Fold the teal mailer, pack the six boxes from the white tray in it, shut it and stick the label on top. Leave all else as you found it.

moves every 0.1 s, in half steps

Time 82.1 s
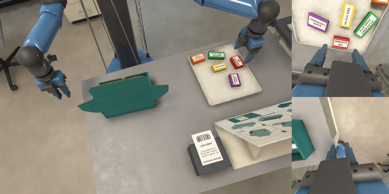C564 R393676337503599486402500479028e388627425 L587683383500600500473500596076e522620429

hold
L500500500
hold
L500518500
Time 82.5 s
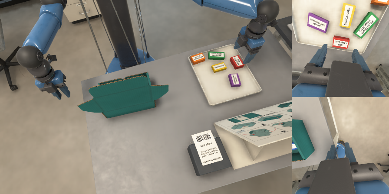C564 R393676337503599486402500479028e388627425 L587683383500600500473500596076e522620429

L497546501
L497566503
L497568501
L500552500
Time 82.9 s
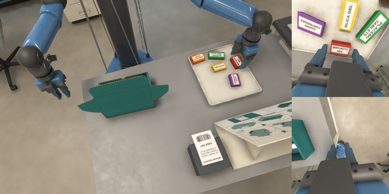C564 R393676337503599486402500479028e388627425 L587696384500600500473500596076e523620428

L500526500
L500508500
hold
hold
